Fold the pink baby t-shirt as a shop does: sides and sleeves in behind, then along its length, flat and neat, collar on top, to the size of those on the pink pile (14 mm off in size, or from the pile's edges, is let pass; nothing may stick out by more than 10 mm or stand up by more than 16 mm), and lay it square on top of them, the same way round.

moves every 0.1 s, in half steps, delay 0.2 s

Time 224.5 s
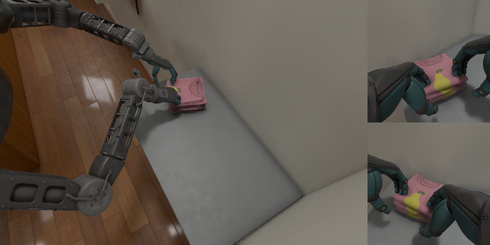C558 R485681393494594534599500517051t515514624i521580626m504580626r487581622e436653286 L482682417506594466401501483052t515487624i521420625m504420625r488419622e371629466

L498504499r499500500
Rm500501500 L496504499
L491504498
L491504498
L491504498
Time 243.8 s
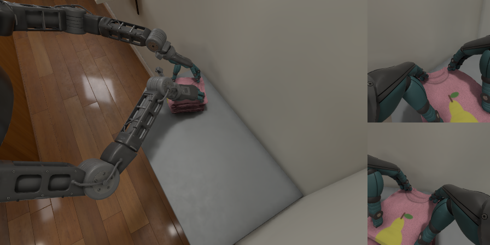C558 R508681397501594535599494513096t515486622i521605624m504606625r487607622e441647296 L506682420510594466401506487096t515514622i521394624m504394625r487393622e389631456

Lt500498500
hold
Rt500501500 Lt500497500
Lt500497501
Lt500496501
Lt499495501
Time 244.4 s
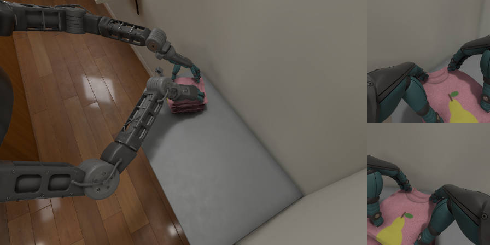C558 R508681397501594535599494513096t515487623i521605624m504606625r487607622e441647296 L506682420510594466401506487096t515512622i521394624m504394625r487393622e389631456

Lt499496501
Rt500501500
Rt500502500
Rt500502501 Lt499499500
hold
Rt500502501
hold
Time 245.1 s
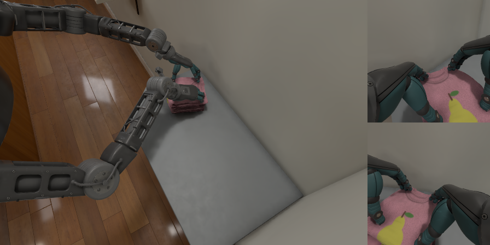C558 R508681397501594535599494513096t515489623i521605624m504606625r487607622e441647296 L506682420510594466401506487096t515509623i521394624m504394625r487393622e389631456

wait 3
Rt499500500
Rt499500499
hold
Lt500498501
hold
Rt500501500 Lt500499500
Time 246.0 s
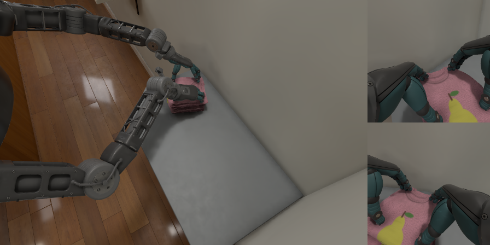C558 R508681397501594535599494513096t515490623i521605624m504606625r487607622e441647296 L506682420510594466401506487096t515509623i521394624m504394625r487393622e389631456

hold
Rt500502500
hold
Rt500501500 Lt499498501
hold
hold
Lt499499500
hold
hold
Rt500501500 Lt500499500
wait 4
R502500499499500498500
L502500499
Rt500500501
R502500501 L502500499
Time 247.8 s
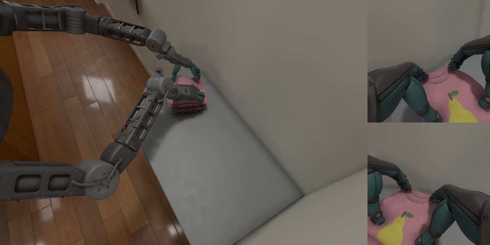C558 R508681397501594535599494513096t516492623i521605624m504606625r487607622e441647296 L506682420510594466401506487096t516509623i521394624m504394625r487393622e389631456

L502500501t499499500
hold
L502500499
L502500499t499498501
R502500499 L502500499501500498500t499499500
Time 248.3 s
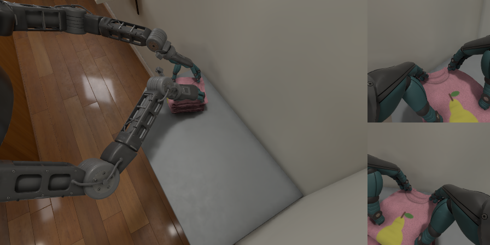C558 R509681397502594535599494513096t516491623i521605624m504606625r487607622e441647296 L506682420510594466401506487096t516509623i521394624m504394625r487393622e389631456

L502500499
hold
Lt500498501
hold
hold
hold
Lt499499500
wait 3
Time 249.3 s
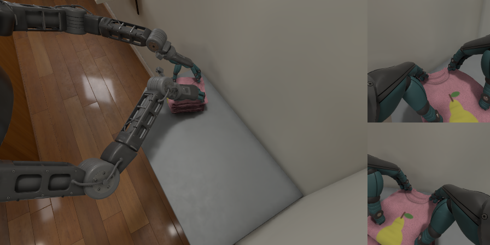C558 R509681397502594535599494513096t516491623i521605624m504606625r487607622e441646296 L507682420511594467401507487096t515509623i521394624m504394625r487393622e389631456

Lt500499500
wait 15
Lt499498500
hold
Lt499498501
hold
hold
Lt499499500
hold
hold
hold
hold
Lt500499500
hold
hold
hold
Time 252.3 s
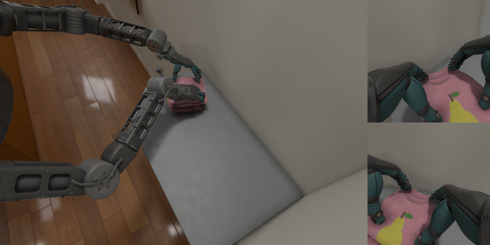C558 R509681397502594535599494513096t516491623i521605624m504606625r487607622e441646296 L507682420511594467401507487096t516508623i521394624m504394625r487393622e389631456

hold
Rt499501500
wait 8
Lt499498501
Rt500500499
hold
Lt499499500
hold
Rt500500501
Lt500499500
hold
hold
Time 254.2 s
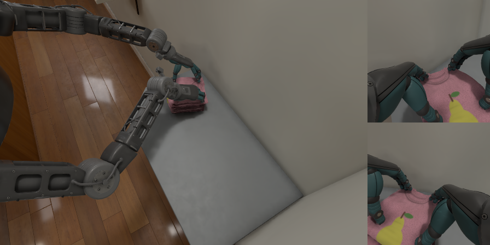C558 R509681397502594535599494513096t515491623i521605624m504606625r487607622e441646296 L507682420511594467401507487096t515508623i521394624m504394625r487393622e389631456

Rt500501500
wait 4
R500498500 L500498500
R500494500 L500494500
R501488502e507492496 L502488499
R501482502t500498500 L502482501
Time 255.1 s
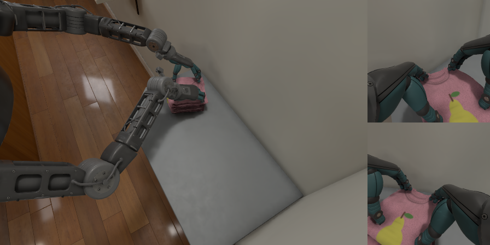C558 R509681397502594535599494513096t516492623i521605624m504606625r487607622e441646296 L507682420511594467401507487096t516509623i521394624m504394625r487393622e389631456

R502476499t499496500 L502474501t500502500
R502474499 L500470500t500504500
R500470500 L498468501
R500468500 L498468501t500502500e501482510
R499468496 L497468503499500502500
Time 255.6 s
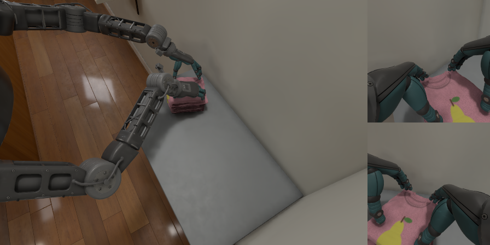C558 R509676397502594535599494513096t515488623i521605624m504606625r487607622e443645296 L507677420511594467401507487096t515510623i521394624m504394625r487393622e389629457

R498470494501500502500 L493468506499500504500
R495470489499498504500 L489470507500500506500
R492470486500498506500 L487470512498498507500
R491472482501498510500 L481470515496498507500
R490474480499498511500 L478474518496498509500
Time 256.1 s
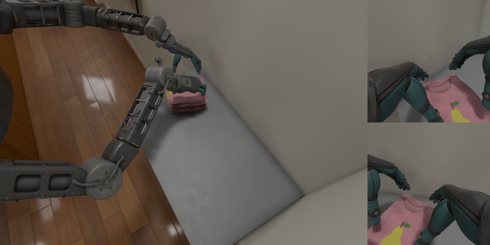C558 R508667396500594535599495513096t515488623i521605624m504606625r487607622e445643295 L505668421509594467401505487096t515512623i521394624m504394625r487393622e389625459

R490476478499496511500 L478476518497498511500
R490478478499496511500 L478478518499496511500
R490482480501498510500 L481482513498498509500
R491486484500498508500 L483488513498498509500
R495492489500498506500 L490492509
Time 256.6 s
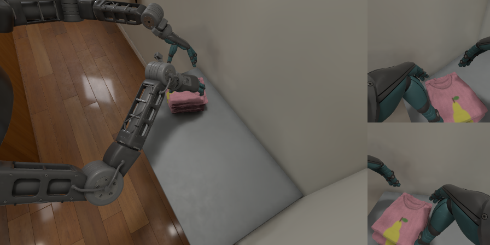C558 R505661391491594534599504516096t515488623i521606624m504606625r487607622e446642291 L500661426502593464401496484096t515512623i521394624m504394625r487393622e386621463

R498496492 L495496505499500502500
R499498496
L498500501501500502500
hold
L500500500
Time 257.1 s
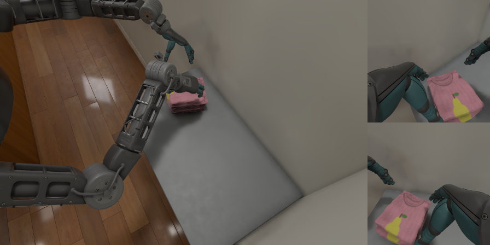C558 R504659388486593534598508517096t515488623i521606624m504606625r487607622e447642290 L497659428498593463402492483096t515512623i521394624m504394625r487393622e385620464

Li500499500
Lt517489503i500493497m500497500r500499500
Lt546463497i502480490m500484497r499492498
Lt558433480i504470481m500471491r498480491
Lt538415460i505469476m500463482r497474486
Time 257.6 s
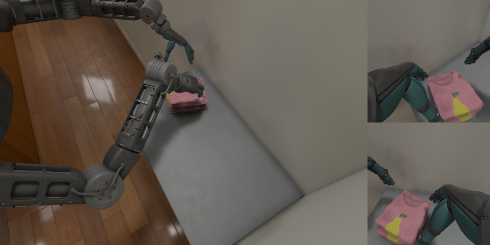C558 R504659388486593534598508517096t515488623i521606624m504606625r487607622e447642290 L497659428498593463402491483096t519510624i521394624m504393625r487393622e386620464

Lt498420454m500475486r496473481
Lt482448468m500486489
Lt481475484m500492492r498491491
Li500498497r499496495
Rt501500500i500499501 Lt494498500
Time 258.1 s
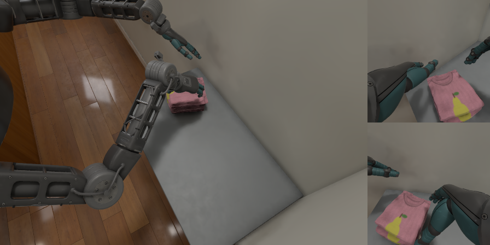C558 R504659388486593534598508517096t515488623i521606624m504606625r487607622e447642290 L497659428498593463402491483034t566404578i526359600m504352608r483359602e386620464

Rt518511503i501507498m500503500r500501500 Li500499499
Rt546537497i503518491m500516497r499508497 Li500499499
Rt558566480i505531480m500529491r498521491
Rt538585460i505531477m501537482r497525486 Li500499498
Rt498581454m501529481r496526482
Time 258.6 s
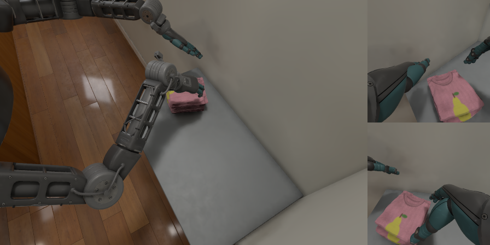C558 R504659388486593534598508517096t536500625i522611622m504612625r487609621e447642290 L497659428498593463402491483029t555396574i526358599m504347602r482355597e386620464

Rt481552468i501508492r497516486 Lt500499500
Rt481524485i500503496m500507493r498510490 Li500499499
Rt490507498i500503496r499505495 Li500499499
Rt494502500
Rt496501501i501503496 L498500501501500498500t501500500i501499498
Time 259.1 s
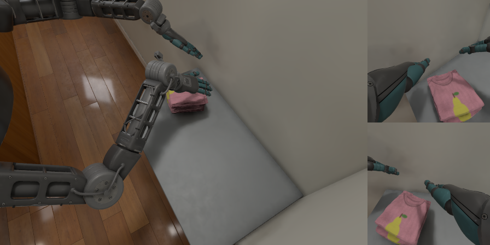C558 R504659388486593534598508517031t561601575i526641600m505652603r483642600e447642290 L497659428498593463402491483028t555396575i526360601m504347602r482355597e386620464

R499502498498498499500 L499502502501502498500i501498497
R499504496497496495500i501503496 L497504503503504497500
R499504496496496493500 L497504505507504494500t498499500i500497496
R497506495495494491500 L495506505509506494500t500500499
R496508493495492489500i500503496 L494508508508508492500t501500500
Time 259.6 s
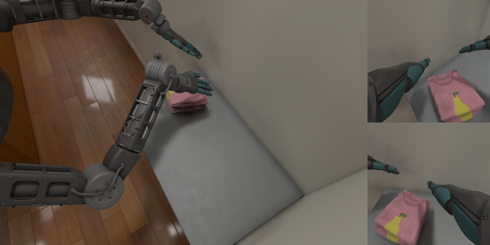C558 R504659387487594533598507518029t555604575i527641600m505654602r482645597e447642289 L497660428499594465401493485028t556396574i527360601m504347602r482355597e385620465

R497510490494490485500 L493508506510508489500
R495512491493490483500i500502498 L491510506511510487500t501500500
R494514491493488481500i500503496 L490514509513512486500t499500500
R494516491493486481500i500502497 L490514511513514486500t499500500
R495516491493484481500i500502497e501500471 L492514508512514484500t498500500
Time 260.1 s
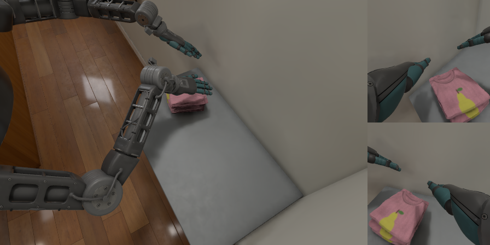C558 R503661385497596527597496525030t555604575i527643598m505654602r482645597e446643285 L495662430505596473400503491028t557397574i526360601m504347602r482355597e381621466

R495516491493484481500i500502497 L491516506512516484500
R495516491495484481500i500502498 L491518506512516484500
R494518493497482480500i500503497 L492518508510516483500
R494520493497482482500 L493518506508516483500
R494518493498482484500i500502497 L493518506509516485500
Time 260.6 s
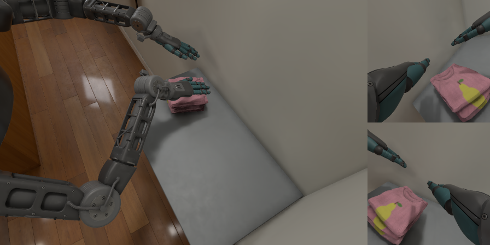C558 R502665383511597522590481539030t555604575i526643598m505654602r482645597e445644278 L493666433516597483402517506028t555396574i526360601m504347602r482355597e375622469

R497518495498482484500 L495518503507518486500
R497518497498482486500 L495520503505518486500
R497520497499482488500 L495520503505518488500
R497520497501480487500i501502498 L497520503505518488500
R499518496501480487500 L498520501505518488500
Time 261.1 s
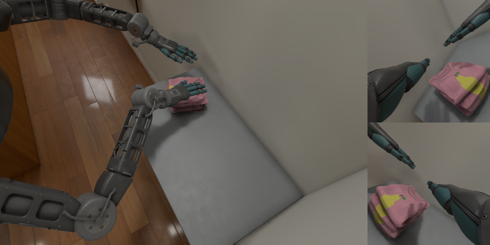C558 R502670381522595522579469554030t555604575i526643597m505654602r482645597e444645271 L492671434527595486407530523028t555396574i526360601m504347602r482355597e370623470

R499518498501480489500i501502497 L498520501503518489500
R500520500502478491500i500500499 L498520499502520491500
R501520502504476493500i500499501 L500520500502522491500
R501518504506474492500 L501520496499524490500
R499518504507472494500 L502520493495526491500
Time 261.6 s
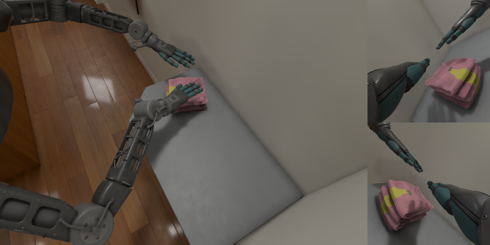C558 R501675381527592527563462567031t555604575i527645595m505654602r482645597e443645265 L491676434534593484416538539028t555396574i526360601m504347602r482355597e369626469

R498518509509470495500 L504522491494528491500
R501520510512470497500 L507520488493530489500
R501520510514470496500 L507520486491530490500e532528466
R501518510512470497500 L507522486492528492500
R501518510512474497500 L507520488492524492500
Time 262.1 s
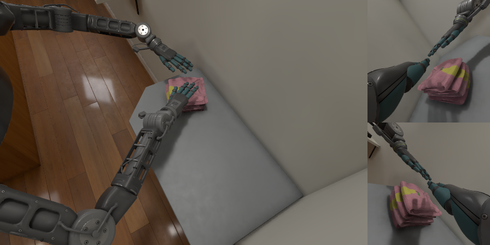C558 R501680384523588541542453578030t555604575i527644596m505654602r482645597e447639262 L492681432536589471432547556028t555396574i526359601m504347602r482355597e372635462

R505518509510478497500 L507522488492522494500
R500520506508482498500 L506522490495518495500
R501518504506486498500 L504520493495514497500
R497522503504490501500 L503520495498510499500
R499520502502492501500 L501520496498508499500
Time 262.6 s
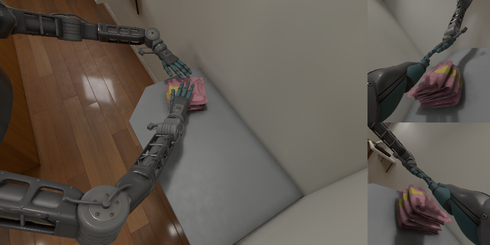C558 R501684387516584552523445580030t555604575i527644596m504654602r482645597e459618268 L494686428535584457448555565028t555396574i526359601m504347602r482355597e382640454

R499520502 L501518498
R501518502500498500500 L502518499
R498520501 L500520500
R498520501 L498520501
R498518501 L500518500
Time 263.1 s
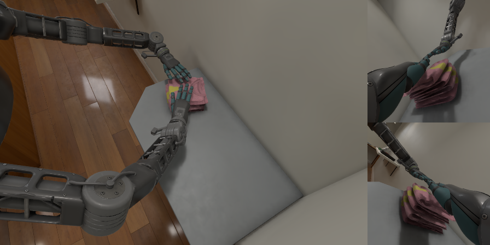C558 R501690387512582556517443580030t555604575i527644596m504654602r482645597e460616274 L494691427533582453454558567028t555396574i526359601m504347602r482355597e387641449

R500516500 L500518500
R500516500 L500514500
R500514500 L500512500
R500510500 L500510500
R500508500 L500508500
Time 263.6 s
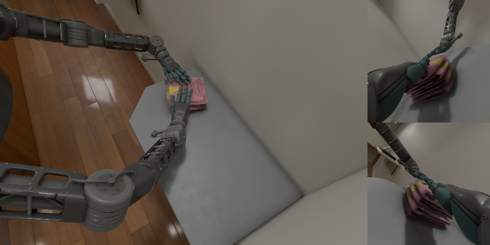C558 R501695387512582556517443580030t555604575i527644596m504654602r482645597e460619275 L494696427533582453453558567028t555396574i526359601m504347602r482355597e389641446

R500508500 L500508500
R500508500 L500506500
L500504500
L500502500
hold
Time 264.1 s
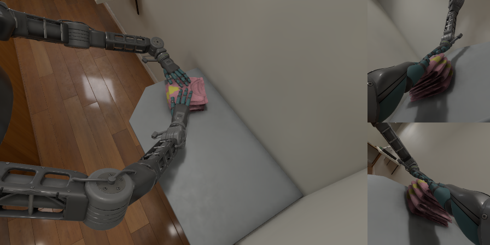C558 R501697387512582556517443580030t555604575i527644596m504654602r482645597e459620276 L494698427533582453454558567028t555396574i526359600m504347602r482355597e390642445

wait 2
R500502500 L500502500
L500504500501500502500
R500504500498500501500 L500504500
R499504498 L501504502502500501500
R499504498498500501500 L499504502
R499506498498500501500 L498504501502500501500
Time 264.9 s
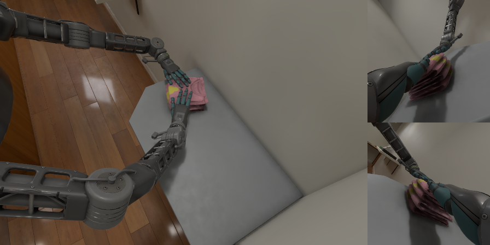C558 R501697387512582556517443580030t555604575i527644596m504654602r482645597e459620277 L494699427532582453453557567028t555396574i526359600m504347602r482355597e391642445

R500506500498500501500 L498506501t500499501
R500504500498500501500 L500506500502500501500i500497496
R499504498 L500504500
R499502498498500501500t500500499 Li501497495
L498504501i501498497
